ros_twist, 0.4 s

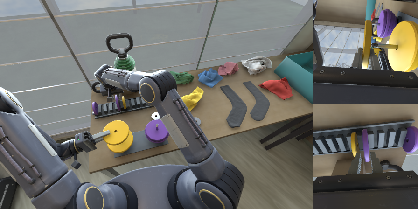R 593 150 142, 23 3 -97, -8 100 1, 22. L 343 174 172, 27 -96 -2, 0 2 -100, 14. Base. Camera 47 -9 756, 59 -10 -80, -16 -99 0

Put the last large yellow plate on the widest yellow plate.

right_twist: {linear: {x: 0.004, y: 0.004, z: -0.008}, angular: {x: 0.00, y: 0.00, z: 0.00}}
right_gripper: {position: 0.022}
left_twist: {linear: {x: 0.000, y: -0.001, z: 0.001}, angular: {x: 0.00, y: 0.00, z: 0.00}}
left_gripper: {position: 0.000}
cmd_vel: {linear: {x: 0.000, y: 0.000}, angular: {z: 0.000}}
